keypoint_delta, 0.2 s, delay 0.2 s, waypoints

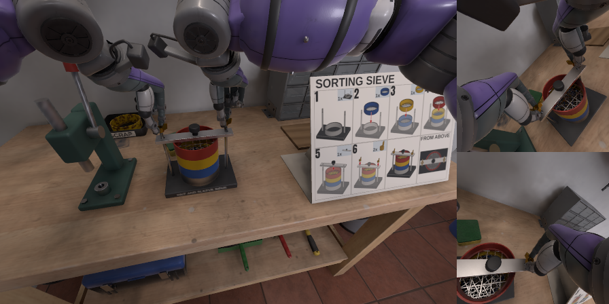R -7 202 374, 0 100 0, 34 0 94, 4, tips 16 33 124, 16 58 125, 7 45 63, -10 43 56. L -157 202 345, 0 100 0, -14 0 -99, 4, tips 16 -31 124, 16 -57 126, 7 -44 66, -10 -42 59. Base. Head -11 39. Camera 382, 0 63 78, 100 0 0

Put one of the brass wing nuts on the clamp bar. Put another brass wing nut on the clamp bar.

R501506501502500504498501495t500511497i502488496m500500500r500500501 L498505502501500505500501496t501494498i501507498m500500499r500500499 B500500500 E500500
